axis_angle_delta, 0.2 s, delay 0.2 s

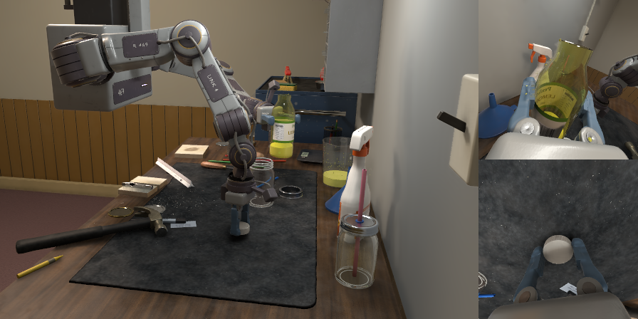R 417 -211 39, 0 0 -100, -26 -96 0, 41. L 494 24 251, 58 -81 1, -81 -58 1, 67. Base. Camera 570 -1164 483, -16 95 -28, 99 17 1

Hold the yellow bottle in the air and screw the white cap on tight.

right position: -0.1 1.0 9.2; rotation: 0.02 -0.02 1.00 3.3; gripper: 3.1
left position: -6.3 -7.2 0.0; rotation: 0.02 -0.03 -1.00 19.9; gripper: 5.8
base: 0.0 0.0 0.0
